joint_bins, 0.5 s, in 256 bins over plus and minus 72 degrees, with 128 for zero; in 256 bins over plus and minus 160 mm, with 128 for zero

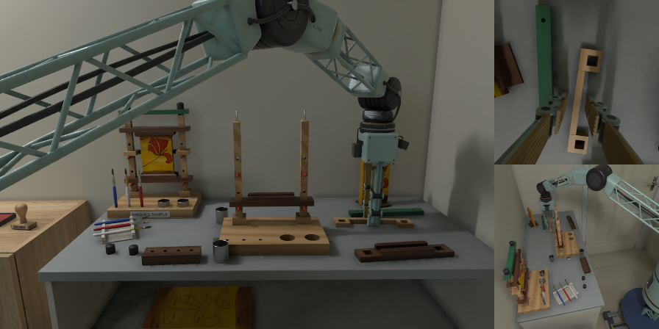R joints 3 63 51 0 66 50, 1075 -56 25, 0 0 -100, -80 -60 0, 38. Torso joints 31. Base. Camera 133 -440 402, 72 65 -23, 67 -74 -2

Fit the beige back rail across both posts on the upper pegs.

128 128 128 128 128 128 0 128 128 128 128
